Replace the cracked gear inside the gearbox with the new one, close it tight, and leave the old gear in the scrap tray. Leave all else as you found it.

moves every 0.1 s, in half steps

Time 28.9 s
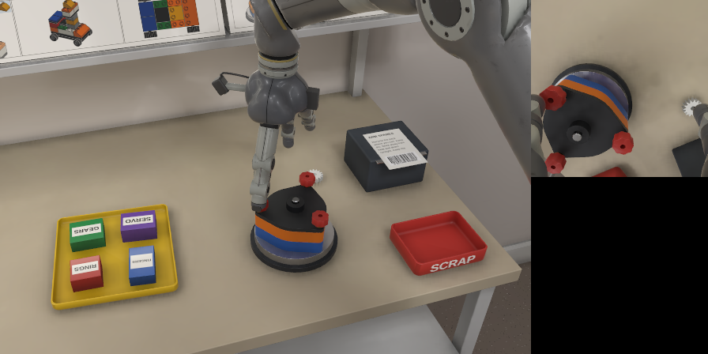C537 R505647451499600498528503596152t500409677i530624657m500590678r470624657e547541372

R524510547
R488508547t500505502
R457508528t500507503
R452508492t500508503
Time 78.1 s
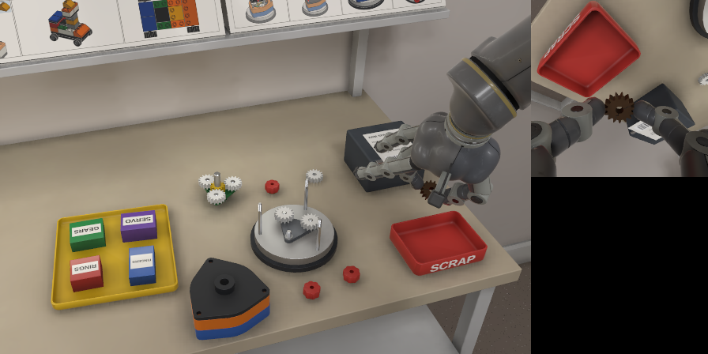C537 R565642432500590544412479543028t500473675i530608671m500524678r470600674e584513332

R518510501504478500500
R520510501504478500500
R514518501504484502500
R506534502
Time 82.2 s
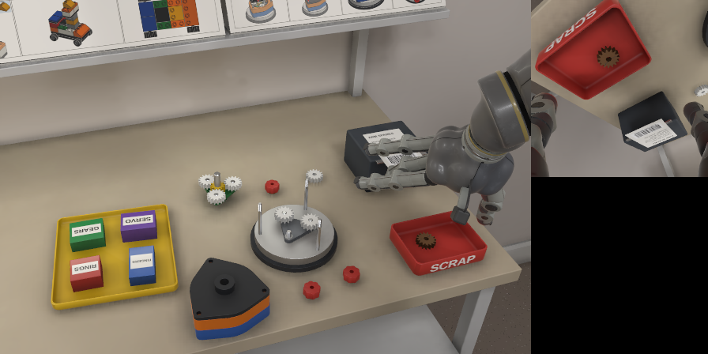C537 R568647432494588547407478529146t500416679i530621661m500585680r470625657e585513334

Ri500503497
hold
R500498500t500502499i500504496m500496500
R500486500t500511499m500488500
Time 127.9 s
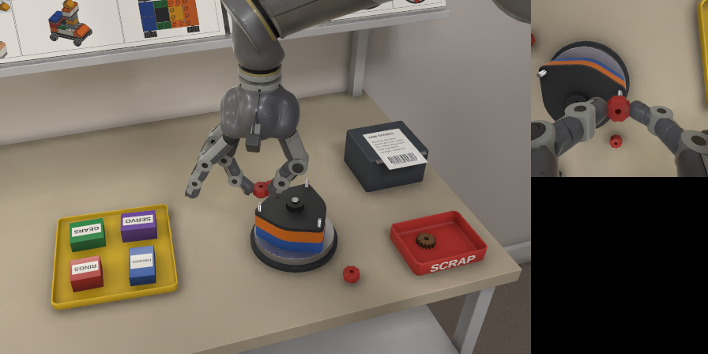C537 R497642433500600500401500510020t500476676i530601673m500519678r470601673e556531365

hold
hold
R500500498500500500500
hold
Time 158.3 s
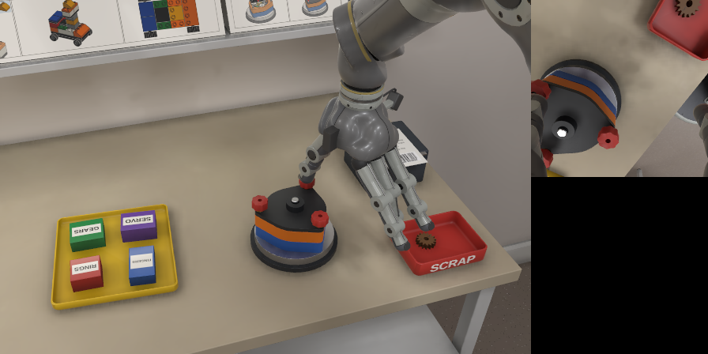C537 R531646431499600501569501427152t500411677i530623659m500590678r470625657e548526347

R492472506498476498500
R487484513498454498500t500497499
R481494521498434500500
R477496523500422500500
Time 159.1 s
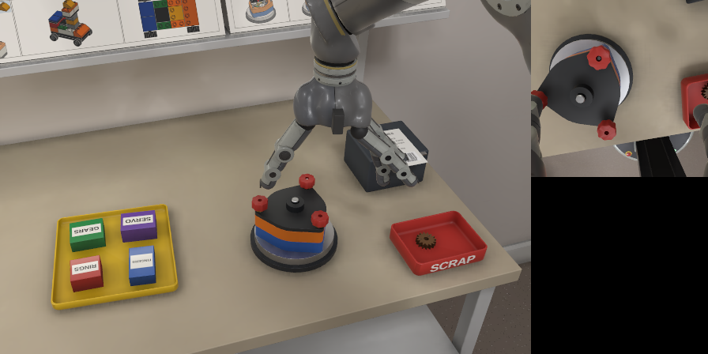C537 R523642438500600500599500511152t500407676i530623659m500590678r470625657e551528355

R492504508500470500500
R496502502500490500500
hold
hold
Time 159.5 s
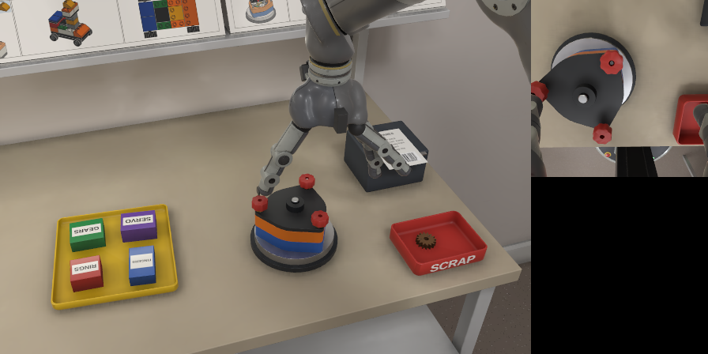C537 R522643439500600500597500525152t500407676i530623659m500590678r470625657e551529356

hold
hold
R502518500
R504534498
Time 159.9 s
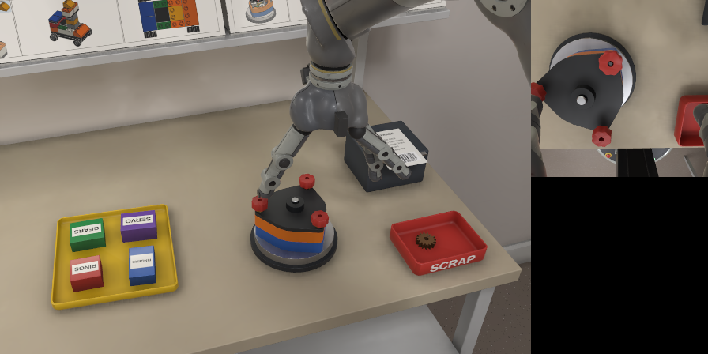C537 R523646439500600500597500524152t500407676i530623659m500590678r470625657e550529357

R499528480
R488512463
R465512476t500502501
R454510508
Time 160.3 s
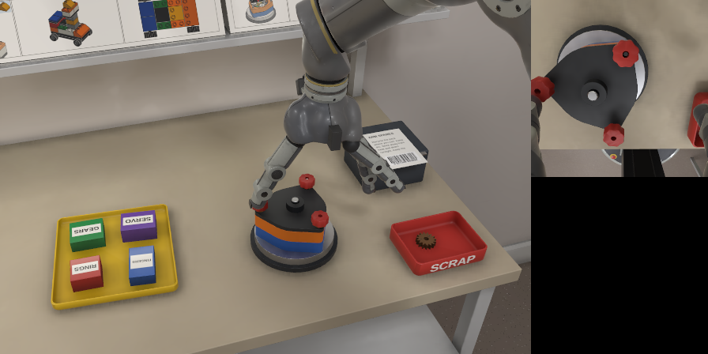C537 R520647435498600500597502523152t500406675i530623659m500590678r470625657e550529355

R472510535t500502501
R502508548
R536504534
R554502505502502498500t500505502
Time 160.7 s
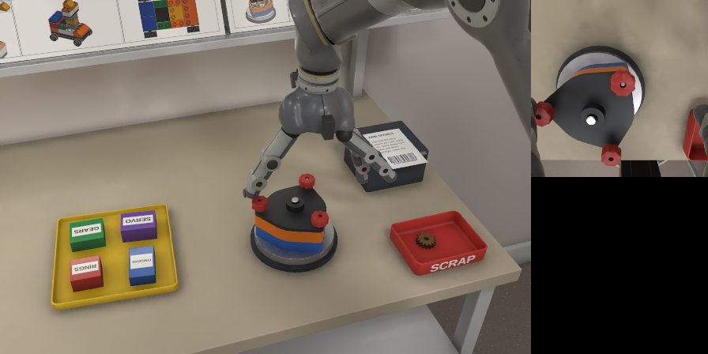C537 R519648443499600499597501524152t500401673i530623659m500590678r470625657e548533360

R545502470t500508503
R517504449t500511505
R478506457t500510504
R455506480t500508504
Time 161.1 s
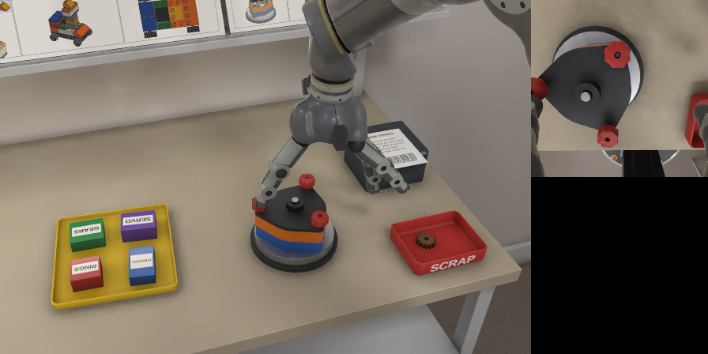C537 R520647436497600500597503523152t500409676i530623659m500590678r470625657e551528355

R459508514t500506503
R474510541
R508512544t500501501
R540512530
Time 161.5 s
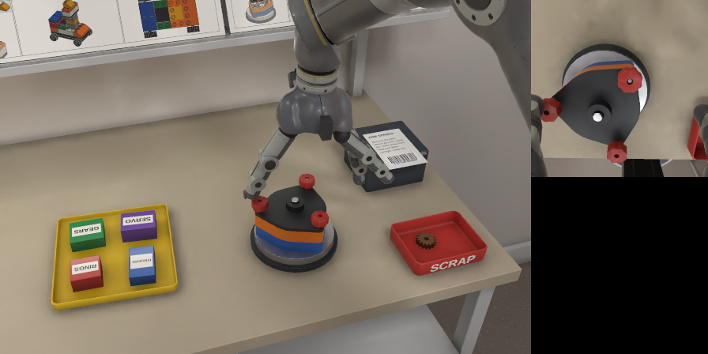C537 R518648442497600499597503524152t500407676i530623659m500590678r470625657e548532360

R550508497t500503501
R540508466
R503506450t500507503
R470506457t500507503
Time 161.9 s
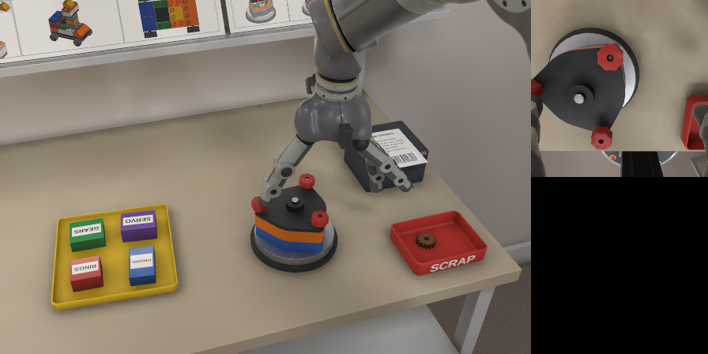C537 R522647436497600500597503523152t500408676i530623659m500590678r470625657e552529356

R453508490
R457510522
R484510543
R518510545t500501500
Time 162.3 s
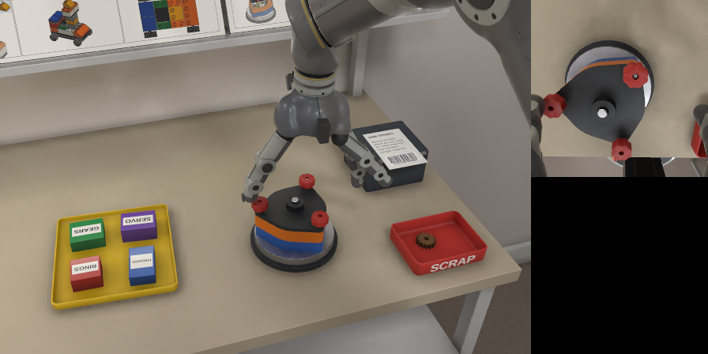C537 R516648441497600499597503524152t500408676i530623659m500590678r470625657e548532359

R545510522
R554506489
R530504458
R497506446t500507503
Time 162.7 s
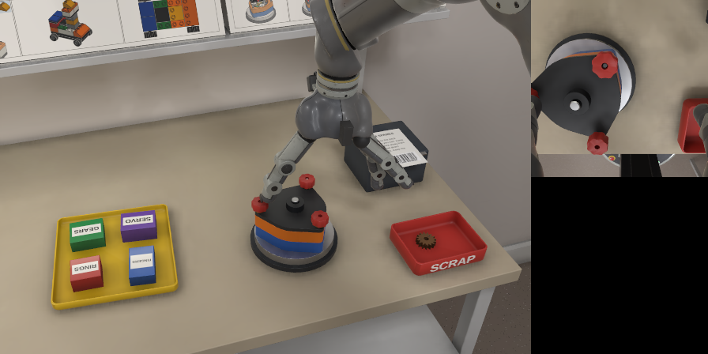C537 R523648438497600500597503523152t500407675i530623659m500590678r470625657e551530358

R464506466t500506503
R450508495
R463510528
R490510549t500500501
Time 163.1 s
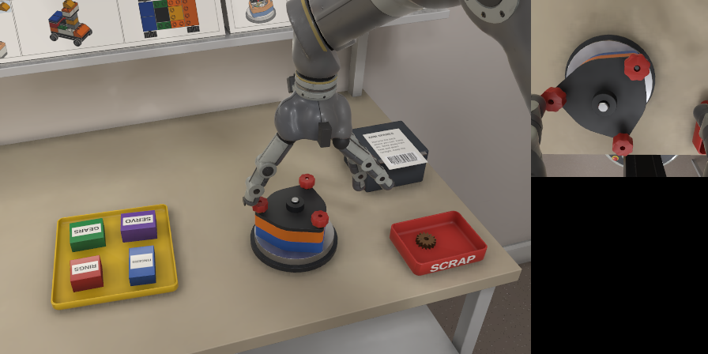C537 R516648439497600499597503524152t500409677i530623659m500590678r470625657e548531357

R526510541
R549508516t500502501
R547506482
R526506455t500508503
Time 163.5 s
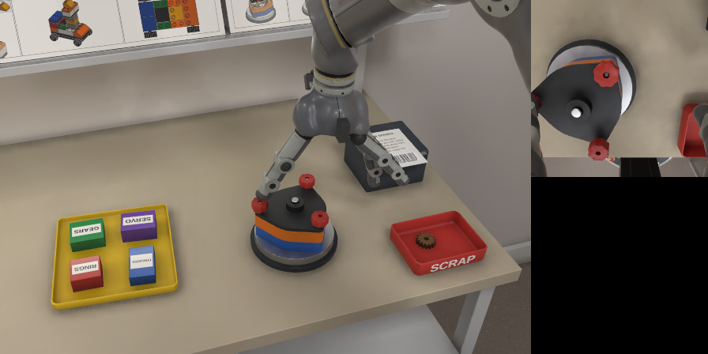C537 R523648440497600500597503523152t500404675i530623659m500590678r470625657e551531359

R488506453t500508503
R458506468t500507503
R454508502t500505502
R466510534
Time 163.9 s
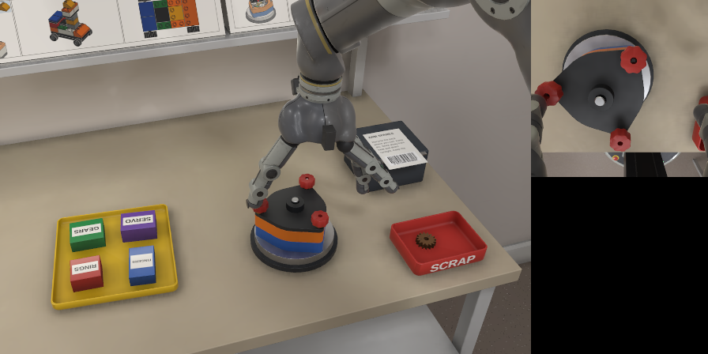C537 R517648436497600500597503523152t500411677i530623659m500590678r470625657e549530356

R500512546
R532512538t500501500
R548508508t500502501
R547504476
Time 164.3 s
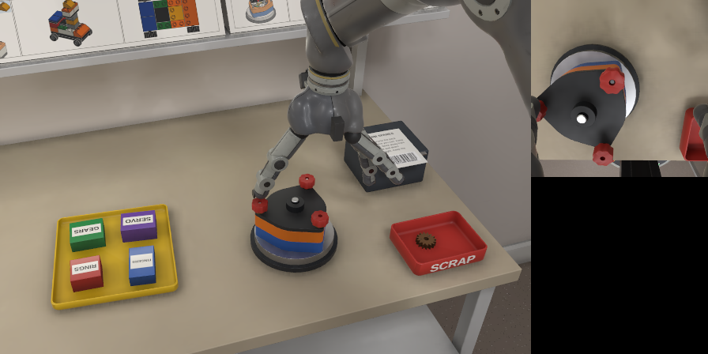C537 R522648442497600499597503523152t500405674i530623659m500590678r470625657e550532361

R514500463t500506503
R480498467
R475500481t500505502
hold
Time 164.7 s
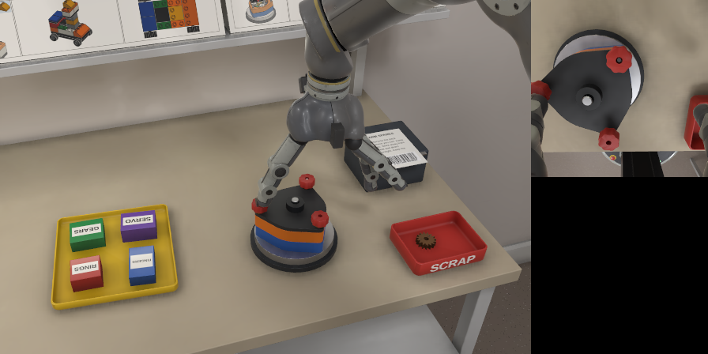C537 R520647437498600500597502523152t500412678i530623659m500590678r470625657e551529356

Rt500499500
Rt500498499
R500502496t500497499
R498486496t500496498
R500472498500494496500t500496498
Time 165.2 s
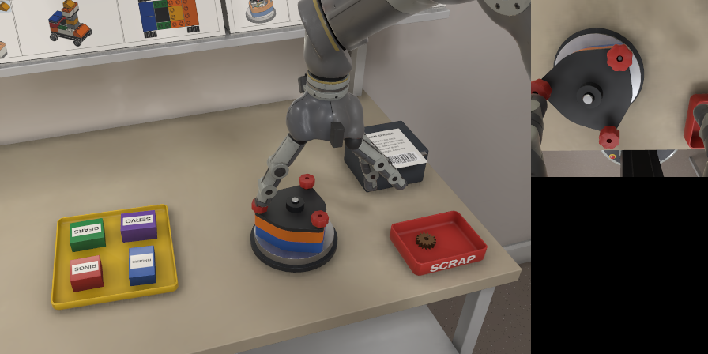C537 R520646437499600500597501523152t500410677i530623659m500590678r470625657e551529356

R508472508502480498500t500497499
R519482517500462498500
R527490525500446498500
R529496529500436500500
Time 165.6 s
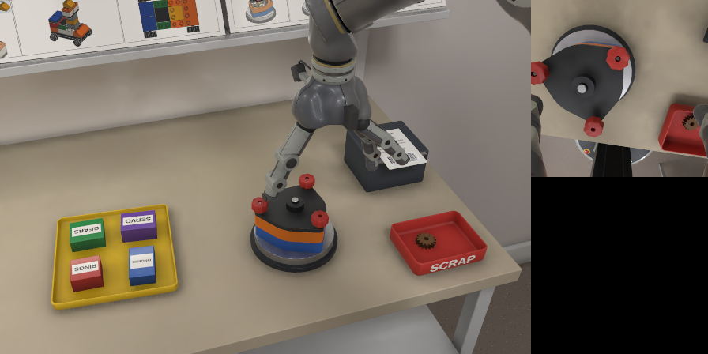C537 R524642440500600500587500549152t500407676i530623658m500590678r470625657e554528357

R531498528500432500500
R531502528500434500500
R527506525500444500500
R523506519500456500500
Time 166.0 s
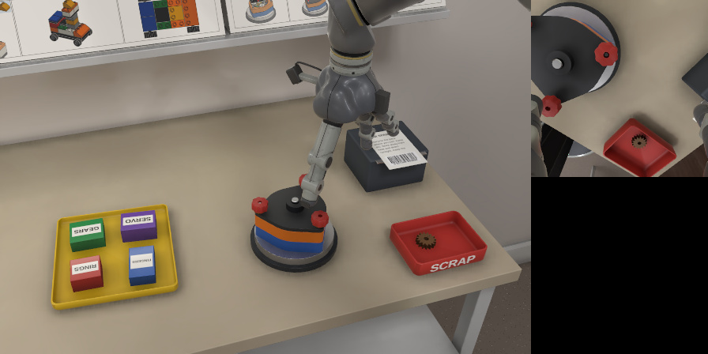C537 R530642445500600500558500582152t500407676i530623658m500590678r470625657e559529362

R513504511500474500500
R504502504
R500502500
hold
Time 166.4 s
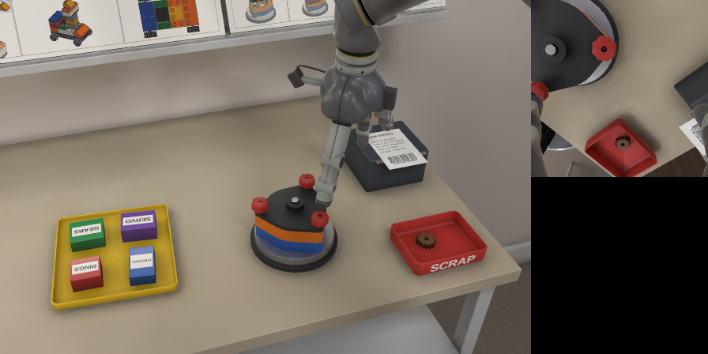C537 R532643447500600500544500590152t500407676i530623658m500590678r470625657e560529363

hold
hold
R500518502
R504534502
R515530485
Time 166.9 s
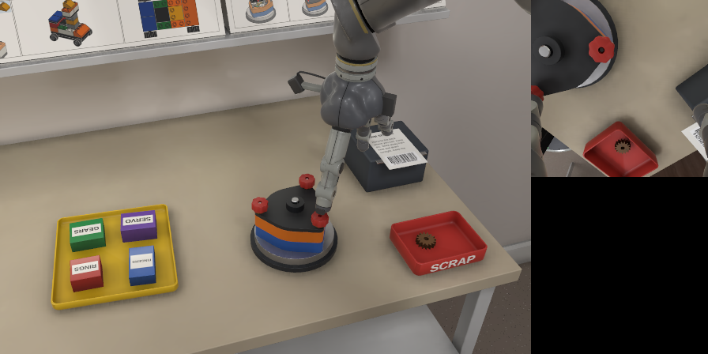C537 R532646447500600500544500590152t500407676i530623658m500590678r470625657e559530365

R520512467
R498512460
R466510470t500502501
R454510500t500502501
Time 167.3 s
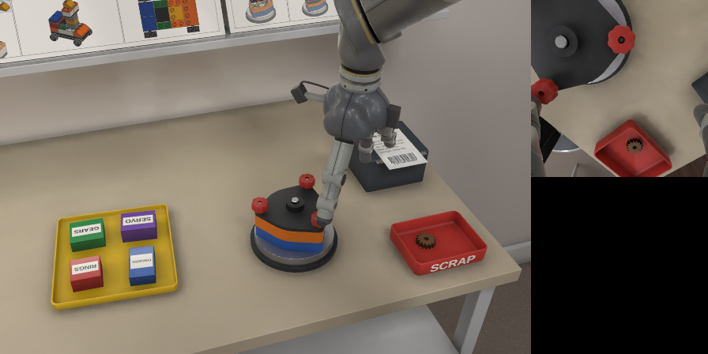C537 R531647441499600498545502590152t500406675i530623658m500590678r470625657e560528362

R462508532t500503501
R494504548
R530502545t500506502
R551502513
